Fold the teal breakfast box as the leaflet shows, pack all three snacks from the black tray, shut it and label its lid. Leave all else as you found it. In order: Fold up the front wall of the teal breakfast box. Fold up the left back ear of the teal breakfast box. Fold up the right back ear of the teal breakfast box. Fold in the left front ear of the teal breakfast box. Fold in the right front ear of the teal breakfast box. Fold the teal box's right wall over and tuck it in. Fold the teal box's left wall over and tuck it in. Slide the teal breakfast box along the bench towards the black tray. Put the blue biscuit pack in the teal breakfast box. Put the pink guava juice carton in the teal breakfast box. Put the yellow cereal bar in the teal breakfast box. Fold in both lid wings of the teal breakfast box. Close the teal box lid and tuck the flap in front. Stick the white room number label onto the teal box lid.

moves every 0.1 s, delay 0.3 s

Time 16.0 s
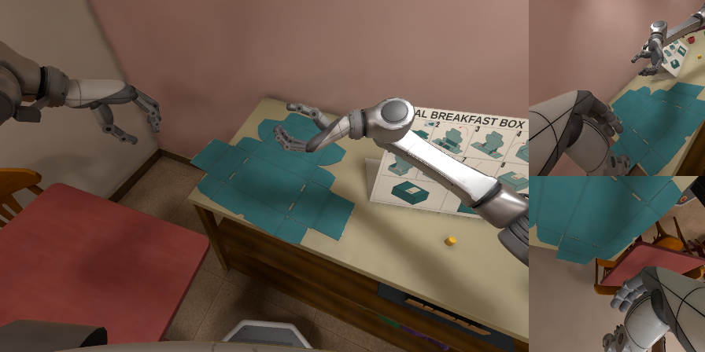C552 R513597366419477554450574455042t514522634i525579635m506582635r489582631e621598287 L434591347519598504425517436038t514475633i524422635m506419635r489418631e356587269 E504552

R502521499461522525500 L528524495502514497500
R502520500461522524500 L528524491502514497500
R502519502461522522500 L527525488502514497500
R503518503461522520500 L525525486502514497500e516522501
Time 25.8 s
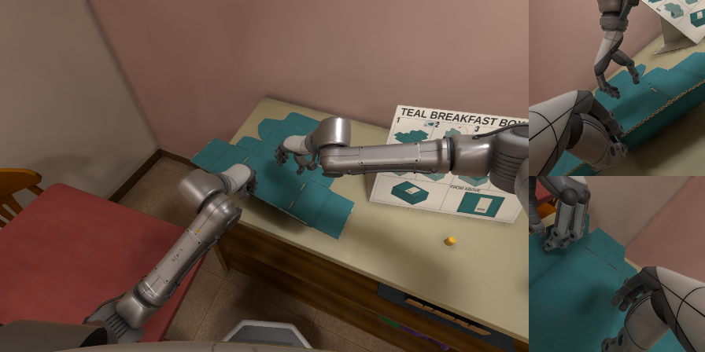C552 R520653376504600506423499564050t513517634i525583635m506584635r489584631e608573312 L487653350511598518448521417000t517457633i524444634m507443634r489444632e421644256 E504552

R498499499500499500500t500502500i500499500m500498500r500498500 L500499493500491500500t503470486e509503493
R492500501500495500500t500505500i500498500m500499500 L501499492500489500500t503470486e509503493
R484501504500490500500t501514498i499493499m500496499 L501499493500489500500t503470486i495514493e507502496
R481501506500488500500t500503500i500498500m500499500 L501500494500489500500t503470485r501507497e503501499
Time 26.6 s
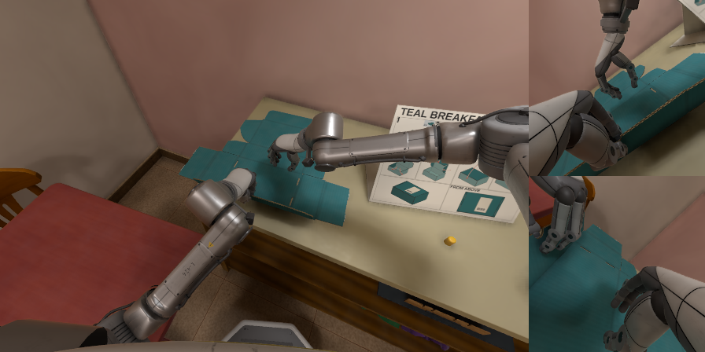C552 R514654378502600506414499552038t514526634i524579635m506581635r489582631e602569316 L487652347507598520467521408000t517457633i521444634m506443634r489445631e425646253 E504552

R482500506500487500500 L502500494500489500500t503470486e506500504
R482500506500488499500 L503500495500490500500t503470486e507500505
R482502505500489499500e474505507 L502500496500491500500t502476490i494511495m499505498r500504498e505499508
R489513501500493500500e484520502 L501499497500494500500t501491497i497503499m500502499r500502499e502499507
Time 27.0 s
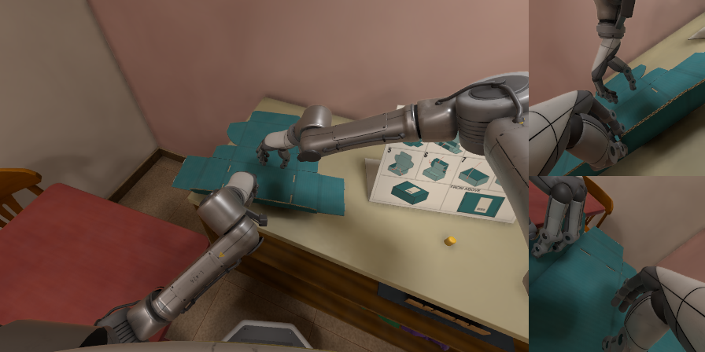C552 R506655381501600507406499534045t514520634i525582635m506582635r489582631e591560323 L488652345504598521482521404000t517458634i528445634m507444634r489444631e425645254 E504552

R496524498500497500500e491526498 Lt500500499i500499501m500500499r500501500
R500523498e493523498 L501500499i501499500m500500499r500501499
R501515499e495516498 Lt500500499i501498500m500499500
R501510498e498512498 Lt500499500m500499500r500500499
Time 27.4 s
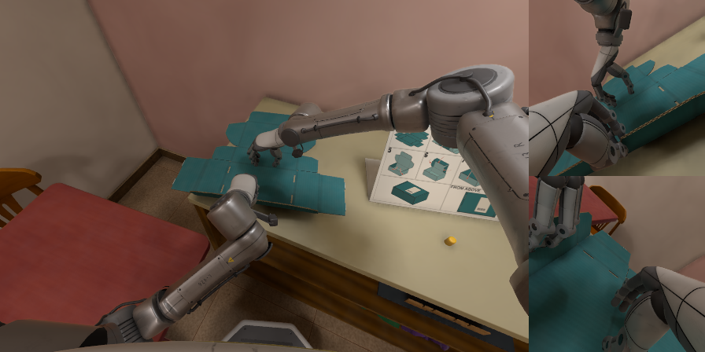C552 R500659383500600507402499521046t514520634i525582635m506582635r489582631e580560327 L489652343502598522493522403000t517459634i527445634m507443635r489442632e427645255 E504552

Re499509498 L500496501t500501500i501497500m500497500r500498500
Ri500501501 L501476507501502498500t499504500i500492500m500493500r500494500
Rt500502500 L499456513503503497500t499509500i500489501m500490501r500490499
L489459524504504496500t498512500i498487501m500488501r500487500e492492529
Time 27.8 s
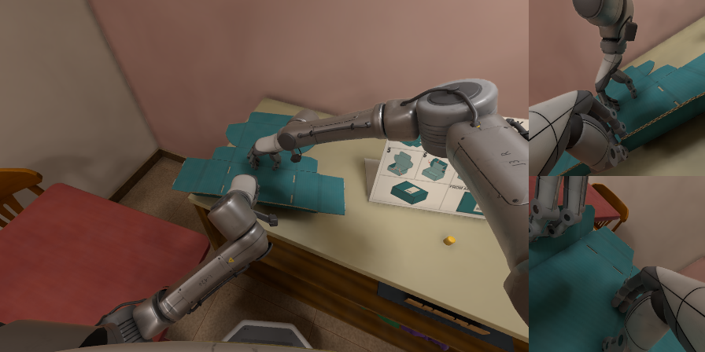C552 R499662384501600508402499521046t513519634i525581635m506582635r489582631e578565328 L489653344502598522493522403003t517461634i528443634m507442635r489441632e426645256 E504552

Ri500502501 L479474534505505496500t498512500i497487501m500488500r500487500e478490526
L470490541505505495500t498510500i497488500m500488500r500488500e469489517
Rt500503501 L465501543505504495500t499507500i498490500m500490500r500490500e466489510
Ri500502501 L464507543505504495500t499504500
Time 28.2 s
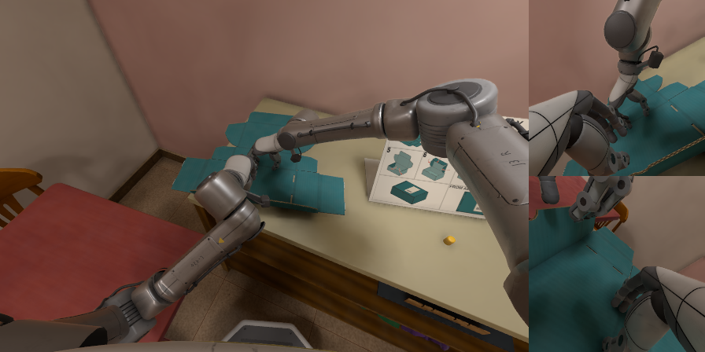C552 R499662384500600507402499521046t513519634i525581635m506582635r489582631e577565328 L486638352508596526489527404025t515472634i528431635m507430635r489430631e426644264 E504552

Ri500503501 L464508543505504496500
R502511498 L464508544505504496500
L464508544505504495500
L463508544506504495500
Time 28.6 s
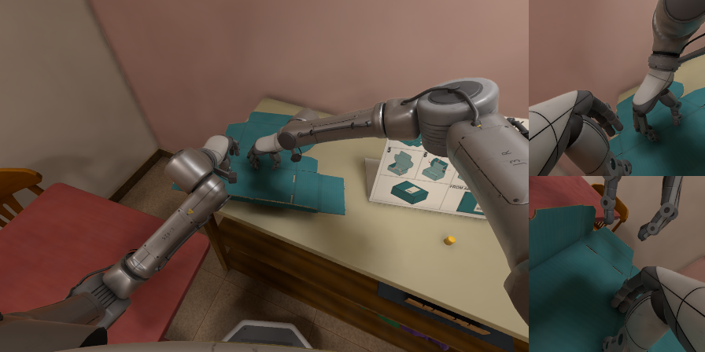C552 R499662384501600507402499521046t513519634i525581635m506582635r489582631e578565327 L472638371516594531485533407045t514480634i525419635m507418635r489418631e412639270 E504552

Rt501503500i501503501 L464509543506504496500
Ri501504501 L465512543505504496500
L466518541505504495500
Rt501504499 L473531532
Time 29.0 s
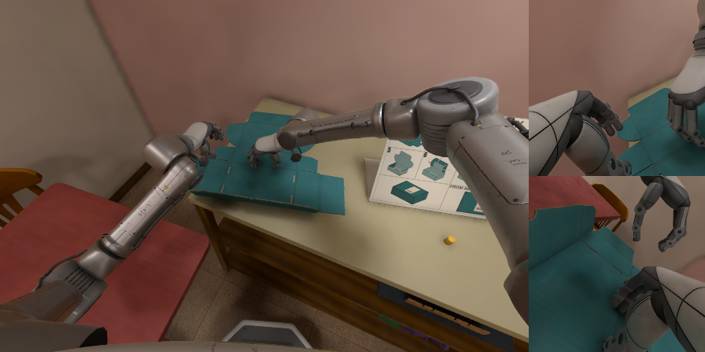C552 R499662384501600507402499521046t513519635i525581635m506582635r489582631e578564327 L458641390524590536481541411046t513480634i525419635m507418635r489418631e401632275 E504552

Ri500504501 L481541521502501499500
L491530510
Ri500505501
L501503499500499500500
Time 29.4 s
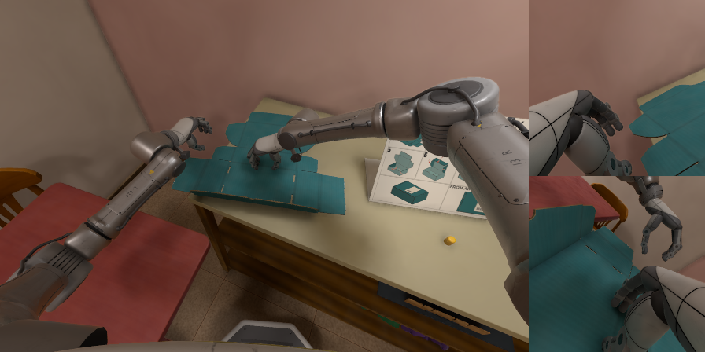C552 R500662384500600507402499521046t513519634i525580635m506582635r489582631e578564327 L446651405531586540479547414046t513480634i525419635m507418635r489418631e394625282 E504552

hold
Ri500505501
Rt501505500
Ri500506501
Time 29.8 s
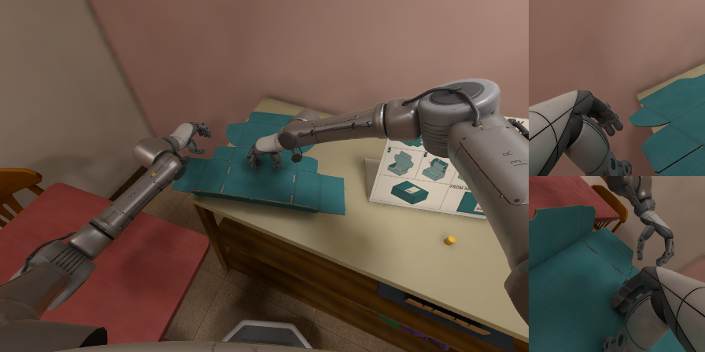C552 R500662384500600507402498521046t513519634i525581635m506582635r489582631e579565327 L444656407531586540479548415046t513481634i525419635m507418635r489418631e395625283 E504552

L500501501
L500502502
hold
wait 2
R501512498 L514506507500506500500
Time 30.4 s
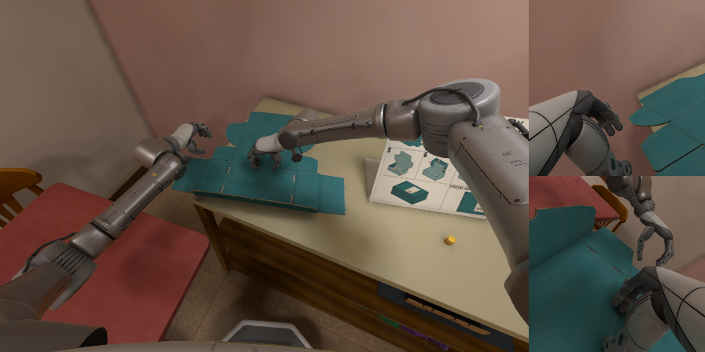C552 R500662384500600507402498521045t514520634i525581635m506582635r489582631e579565327 L444656407531586540479548414046t513481634i525419635m507418635r489418631e395625283 E504552

L526512513500511500500
L523509510
R501513498 L514502503500502500500
Ri500506500 L508493499500501497500
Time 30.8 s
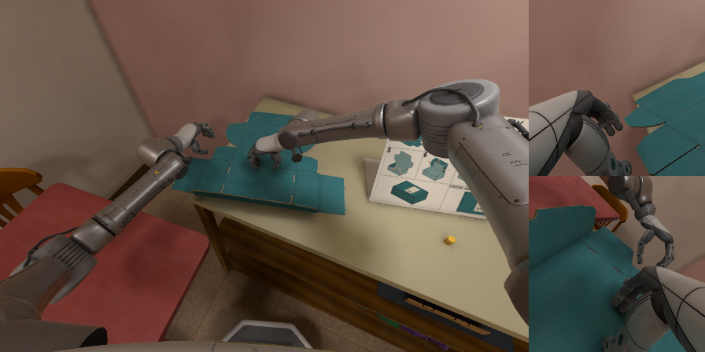C552 R500662384500600507402498521045t514520634i525581635m506582635r489582631e579565327 L448658409534586539474548416046t513481634i525419635m507418635r489418631e395624285 E504552

L506485499499501493500t500499500
L509480498498500489500
Rt501506500i500508501 L514477497497500488500
Rt501507500 L521477496498500491500
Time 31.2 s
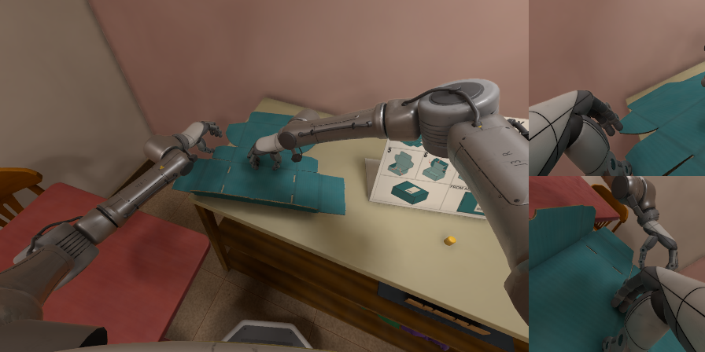C552 R500662384500600507402499521046t513519634i525581635m506582635r489582631e579565327 L453658411537585537472548417046t513481634i525419635m507418635r489418631e396621290 E504552

L528480496499499496500
Rt501507500i500508502 L536487495500499502500
Ri500508502 L540494495501499506500
L539506496500500509500t499503501
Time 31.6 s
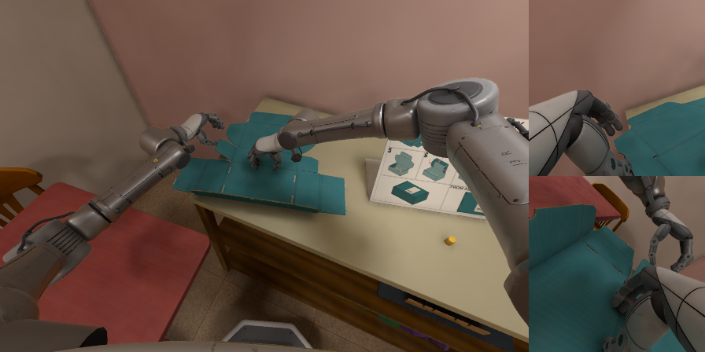C552 R500662384501600507402500521046t513519634i525581635m506582635r489582631e579565328 L458647410547581535477550416044t514479633i525419635m507418635r489418631e393618291 E504552

L536511496499500509500t500502501
L532516495498498506500
L528519496497497503500
Rt501504500 L523524497496496502500
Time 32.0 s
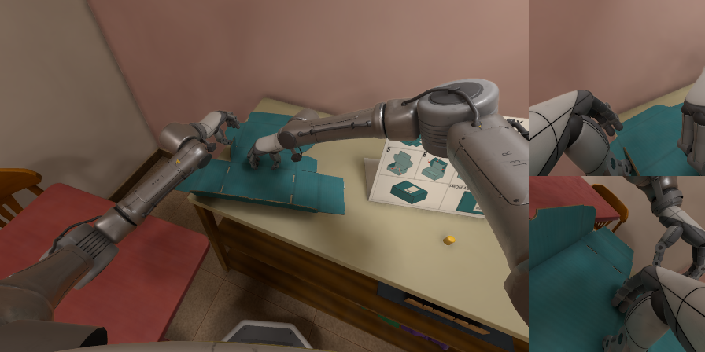C552 R499662384500600507402499521045t514521634i525582636m506582635r489582631e578565327 L472646407539586534472546416045t514480634i525419635m507418635r489418631e404625292 E504552

R500509498t501503500m500501500r500501500 L518525499496496501500
R500490498t500501499i500509500m500502500r500502500 L510517500496496501500
R501470499500502500500t501504499i500501500m500498500r500498500e507472502 L503505500497497502500
R510468502502508502500t501505500i500490499m500494500r500494500e513467501 L498498496498504504500t500501500
